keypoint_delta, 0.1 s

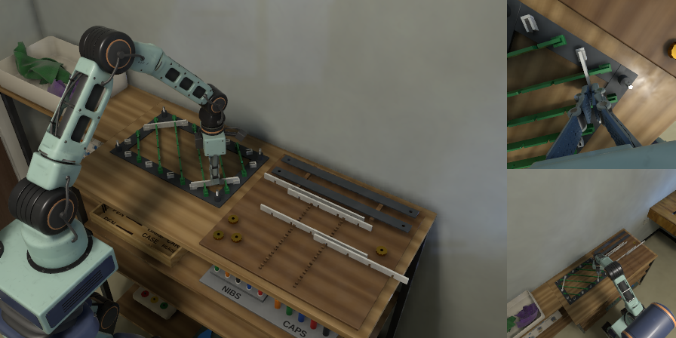R -119 1106 1176, -2 100 -2, 19 -2 -98, 4. Base. Camera 1147, 0 67 74, 100 0 0

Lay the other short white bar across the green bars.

R498504499505500498503500506 B500500500
